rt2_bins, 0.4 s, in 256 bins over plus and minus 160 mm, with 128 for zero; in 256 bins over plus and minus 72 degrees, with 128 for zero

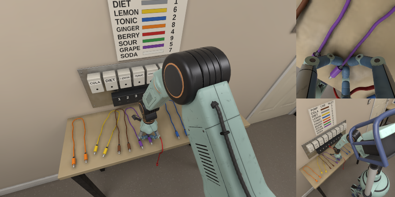R 448 68 820, -1 0 -100, 25 -97 0, 13, tips 0 -16 133, 11 7 133, -12 8 133. Base. Camera 52 187 1515, 69 -20 -69, -28 -96 0

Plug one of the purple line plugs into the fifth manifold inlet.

0 128 128 128 128 128 128 238 128 127 128 124 125 128 127 128 128 128 128 128
